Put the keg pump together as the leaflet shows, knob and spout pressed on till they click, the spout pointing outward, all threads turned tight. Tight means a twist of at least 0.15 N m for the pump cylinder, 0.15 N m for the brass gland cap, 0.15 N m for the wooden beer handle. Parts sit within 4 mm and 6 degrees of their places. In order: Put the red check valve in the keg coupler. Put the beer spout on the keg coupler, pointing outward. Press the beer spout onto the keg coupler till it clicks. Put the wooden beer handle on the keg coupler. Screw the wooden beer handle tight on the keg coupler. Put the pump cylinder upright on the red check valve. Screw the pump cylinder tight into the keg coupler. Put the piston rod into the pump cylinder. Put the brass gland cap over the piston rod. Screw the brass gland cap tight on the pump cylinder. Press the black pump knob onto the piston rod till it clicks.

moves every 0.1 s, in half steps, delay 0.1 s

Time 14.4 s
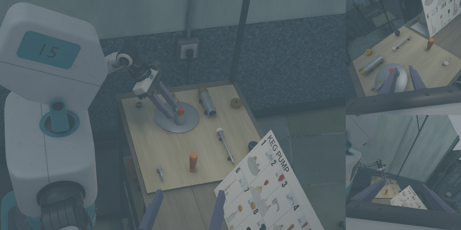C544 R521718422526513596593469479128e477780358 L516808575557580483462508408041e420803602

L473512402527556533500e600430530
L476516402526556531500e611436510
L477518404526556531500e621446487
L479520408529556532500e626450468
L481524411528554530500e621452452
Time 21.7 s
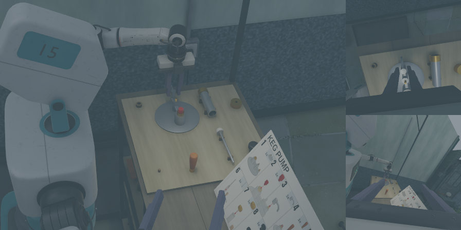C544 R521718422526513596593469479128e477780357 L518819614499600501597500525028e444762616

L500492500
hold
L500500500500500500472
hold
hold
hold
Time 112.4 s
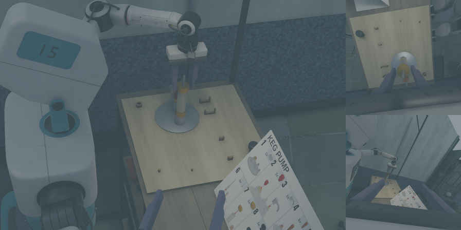C544 R521718422526513596593469479128e477780358 L524789589499600500407499464053e453733609

L500500500502384499500e499492498
L500500500500382500500
L500500500499382498500
L502500499499384498500e496488498
L500500500500384500500
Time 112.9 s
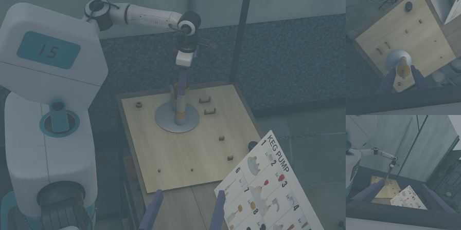C544 R521718422526513596593469479128e477780358 L524790589500600500491500400053e453731609

L500498500500382500500
L500498500500382500500
L500500500500384500500e498486497
L500500500500384500500
L500500500500384500500
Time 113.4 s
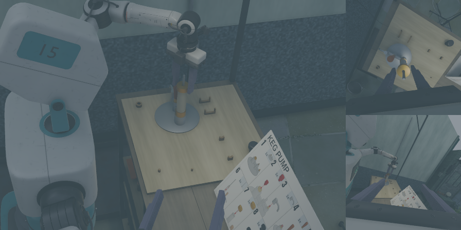C544 R521718422526513596593469479128e477780358 L524789589500600500579500439053e452728608

L500500500500382500500
L500500500500382500500
L500500500500384500500e499484494
L500500500500388500500
L500498500500406500500
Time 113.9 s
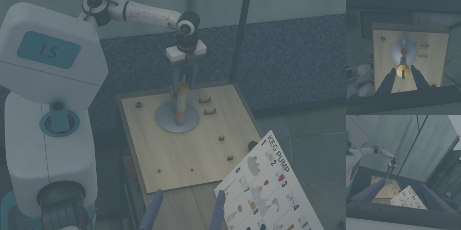C544 R521718422526513596593469479128e477780358 L524789589500600500585500553053e451725608

L500500500498430501460
L500500500498462501460
L500500500500488500460
hold
L501500502500500500490
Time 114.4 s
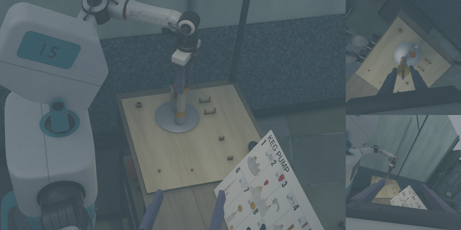C544 R521718422526513596593469479128e477780358 L524789589500600500545500589043e451724607

L501500502500500500490
L500500500500500500490
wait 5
L500500500500550500500
L500500500500600500500
L501500502500616500500e501506502
L501500502500616500500
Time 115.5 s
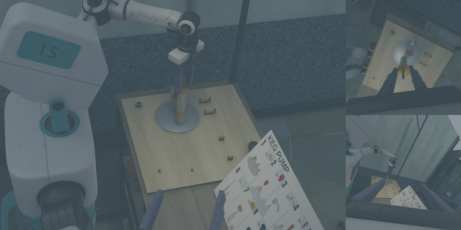C544 R521718422526513596593469479128e477780358 L524789589500600499574500567043e451725607

L501500502500616500500
L501500502500616500500
L501502502500616500500
L501502502500618500500e499506503
L501502502500618500500
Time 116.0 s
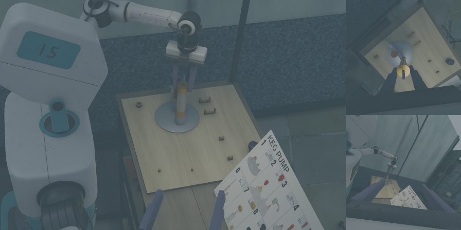C544 R521718422526513596593469479128e477780358 L524789589500600500593500464043e452728608

L501502502500616500500
L501502502500616500500
L501502502500618500500
L501502502500618500500e497504502
L501502502500616500500
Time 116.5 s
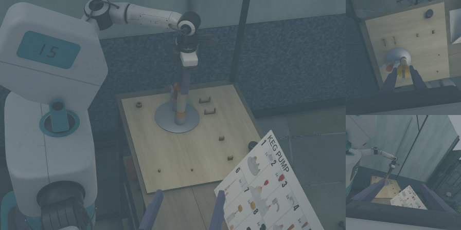C544 R521718422526513596593469479128e477780358 L524789589500600500508500400043e453731609

L501502502500616500500
L501502502500618500500
L500502500500618500500
L500502500500616500500e501506502
L500502500500616500500
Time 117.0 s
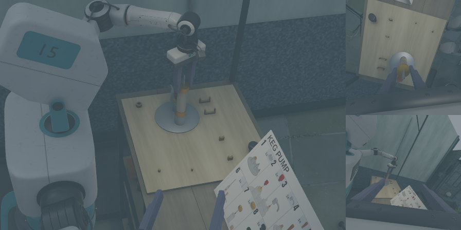C544 R521718422526513596593469479128e477780358 L524790589500600500414500449043e453733610

L500502500500618500500
L500502500500618500500e504504500
L500502500500618500500
L500502500500616500500
L500502500500616500500
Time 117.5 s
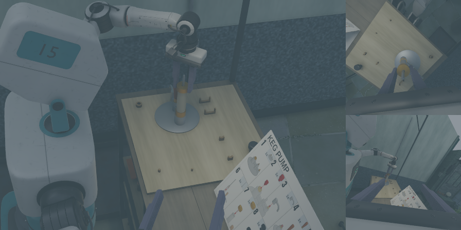C544 R521718422526513596593469479128e477780358 L524790589500600500410500544043e453735610

L500502500500618500500e500500500
L500502500500614500500
L500502500500594500500
L500502500500570500510
L500502500500538500500
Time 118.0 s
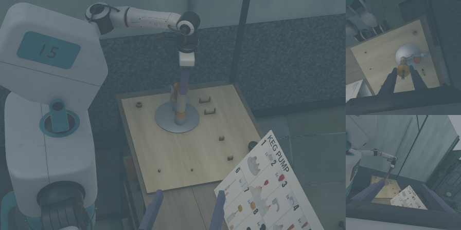C544 R521718422526513596593469479128e477780358 L524790589500600500504500600043e453736610

L500502500500512500500
hold
hold
hold
L500498500500500500500
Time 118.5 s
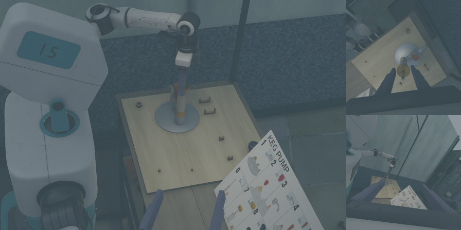C544 R521718422526513596593469479128e477780358 L524790589500600500521500598053e453737610

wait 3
L500500500500450500500
L500500500500402500500
L500500500500384500500e499490498
L500500500500382500500
L500500500500384500500
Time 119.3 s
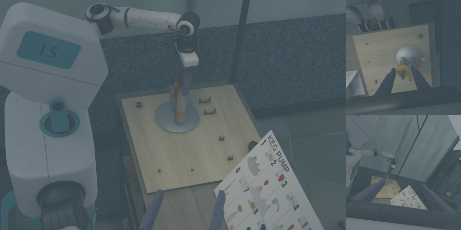C544 R521718422526513596593469479128e477780358 L524790589500600500463500593053e453736610

L500500500500384500500
L500500500500382500500e499490498
L500500500500382500500
L500500500500384500500
L500502500500384500500
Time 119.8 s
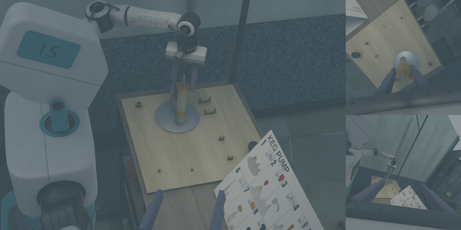C544 R521718422526513596593469479128e477780358 L524790589500600501402500519053e453734610

L500500500500382500500e496490498
L500500500499382498500
L500500500499384498500
L500500500500384500500e499490498
L501500502500382500500
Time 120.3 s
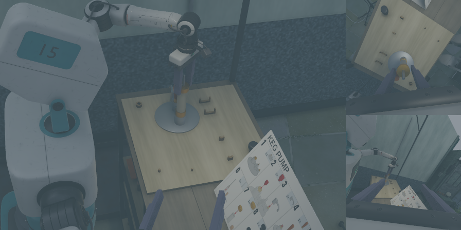C544 R521718422526513596593469479128e477780358 L524790589500600500448500414053e453732609

L502500499500382500500
L500500500500384500500
L500500500500384500500e498488497
L500500500500384500500
L500500500500384500500
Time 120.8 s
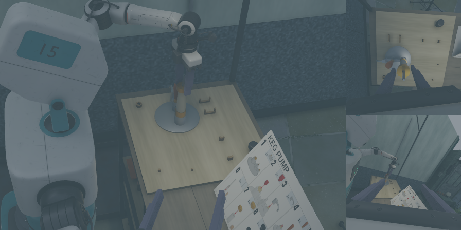C544 R521718422526513596593469479128e477780358 L524790589500600500554500416053e452730609

L500500500500382500500e498488497
L500500500500382500500
L500498500500384500500
L500500500500384500500
L500500500500384500500e499484494
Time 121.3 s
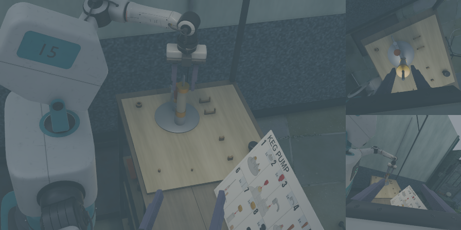C544 R521718422526513596593469479128e477780358 L525790589500600500600500500053e452727608

L500500500500386500500
L500500500500404500500
L499500498498428501460
L500500500500462500460
L500500500500488500460
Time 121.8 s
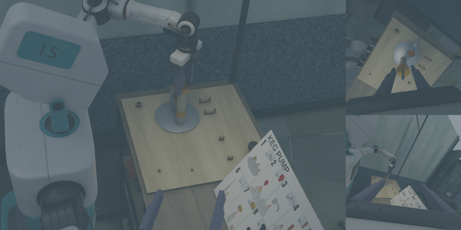C544 R521718422526513596593469479128e477780358 L524790589500600500549500587053e451724607

hold
hold
L501500502500500500490
L501500502500500500490
L501500502500500500490
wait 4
L501500502500550500500
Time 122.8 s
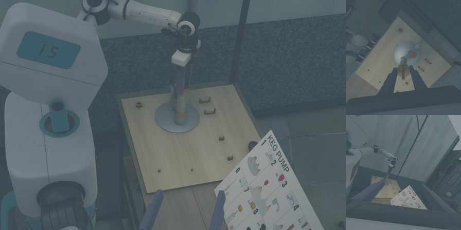C544 R521718422526513596593469479128e477780358 L524790589500600500544500590043e451724607

L501500502500598500500
L501500502500614500500e502510503
L501502502500616500500
L501502502500618500500
L501502502500618500500e501508502
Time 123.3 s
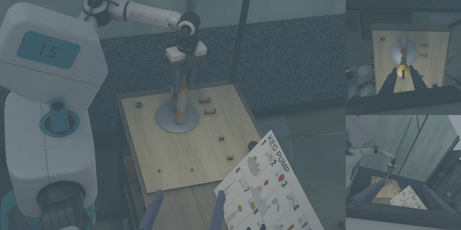C544 R521718422526513596593469479128e477780358 L524790589500600499595500531043e452726608

L501502502500616500500
L501502502500616500500
L501502502500616500500
L501502502500616500500e501506502
L501502502500618500500
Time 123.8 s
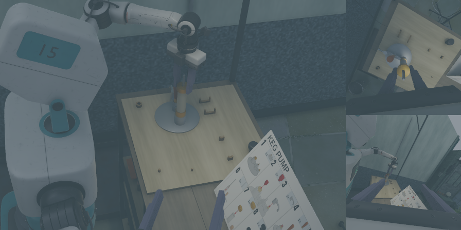C544 R521718422526513596593469479128e477780358 L524790589500600500570500429043e452729609

L501502502500618500500
L501502502500616500500
L503502501500616500500e501506502
L503502501500616500500
L503504501500616500500
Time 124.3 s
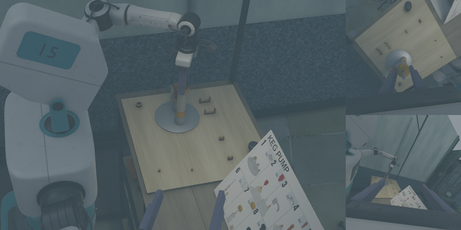C544 R521718422526513596593469479128e477780358 L524790589500600500468500405043e453732609

L503504501500616500500
L503504501500616500500e498504501
L500504500500616500500
L500504500500616500500
L502504499500616500500
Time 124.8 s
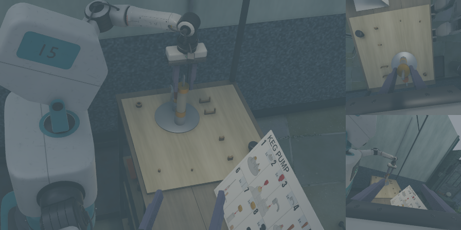C544 R521718422526513596593469479128e477780358 L524790589500600500401500486043e453733610

L502504499500616500500
L500504500500616500500e503504501
L500504500500616500500
L500504500500616500500
L500504500500612500500
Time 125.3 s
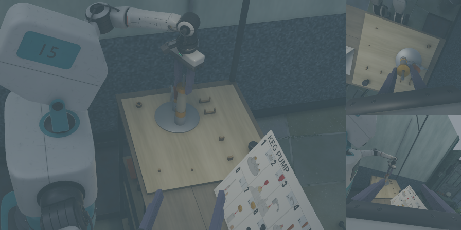C544 R521718422526513596593469479128e477780358 L524790589501600500443500582043e453736610

L500504500500588500500e500500500
L500504500500558500500
L500504500500530500500
hold
hold
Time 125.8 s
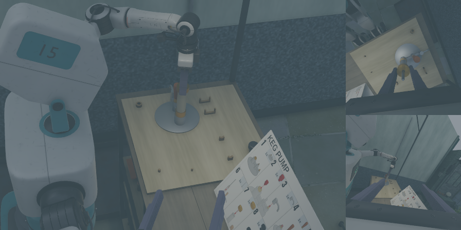C544 R521718422526513596593469479128e477780358 L524791589501600500508500600043e453736610

L500504500500502500524
hold
hold
hold
hold
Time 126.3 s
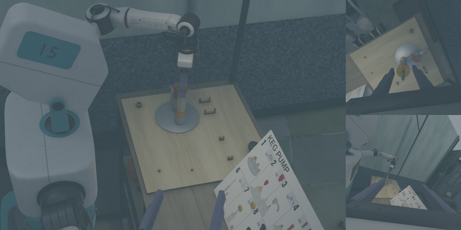C544 R521718422526513596593469479128e477780358 L524791589501600500509500600067e453736610

hold
L500496500
L500480500
L500460500
L500440500
L505428497500496500493
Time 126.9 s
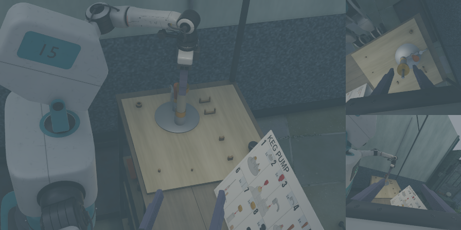C544 R521718422526513596593469479128e477780358 L524787589501600500509500600066e453735610

L530434480499474494500
L557450463496448486500
L567482457492426479500
L568512458487412475500e507500496
L564532463480408475500e498506504
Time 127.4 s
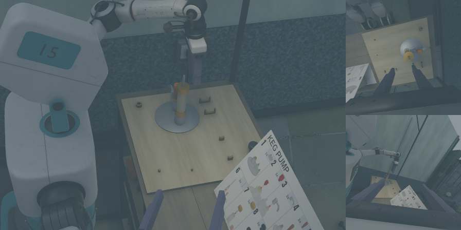C544 R521718422526513596593469479128e477780358 L535773582510599499474504596059e460729604

L563540464474406473500
L559546466470408474500
L556550468466410474500
L552552471459410476500
L551554472455412476500
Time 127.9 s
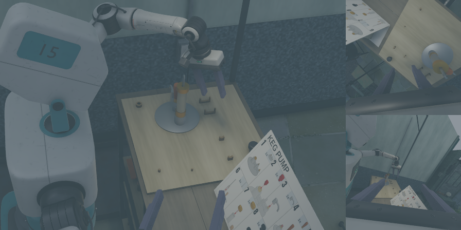C544 R521718422526513596593469479128e477780358 L551783573536593496414534538059e460733606

L549556473450416476500
L547556474448420476500
L545558477442422477500e498538508
L545558477438424479500
L543558478434428479500
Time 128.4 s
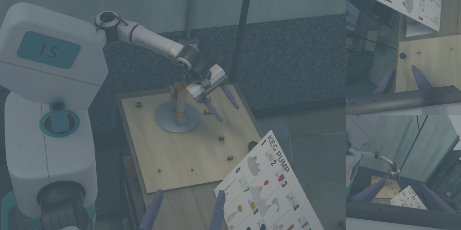C544 R521718422526513596593469479128e477780358 L564796566557582493424549457059e460743608

L543560478431432479500
L541562480435440481500
L541562480441450484500
L537552484460468489500
L528538492481486493500
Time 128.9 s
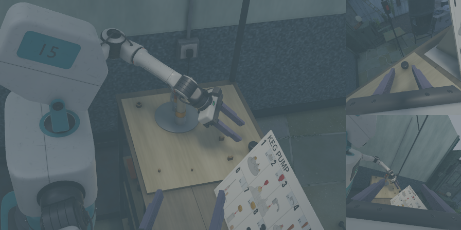C544 R521718422526513596593469479128e477780358 L577814560577563491482508402059e463760607

L514518496
hold
L500500500
hold
L503504501
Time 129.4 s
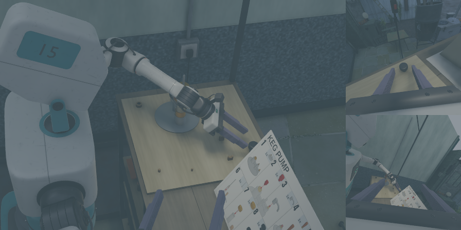C544 R521718422526513596593469479128e477780358 L581819559579560490488500401059e465766605

L515512498
L529522494
L535528495
L535526495e529504475
L528520497e523504479
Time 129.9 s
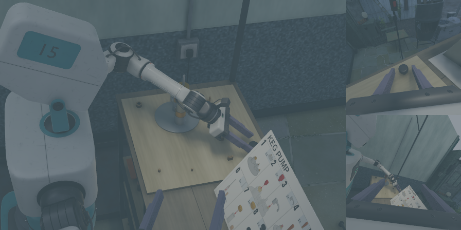C544 R521718422526513596593469479128e477780358 L587824558579560490488500401059e469768601

L520512497e512508486
L509508499e505506492
L503502501e505498497
Le498500501
L500500500500498500460
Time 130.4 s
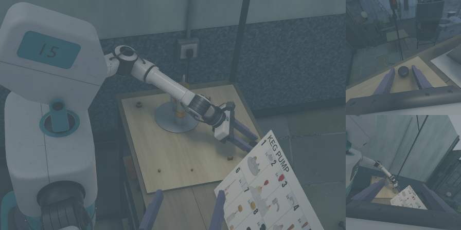C544 R521718422526513596593469479128e477780358 L591827558579560490488500401059e472769597

L500500500500498500460
L500500500500500500460
hold
L500500500500500500462
L500500500
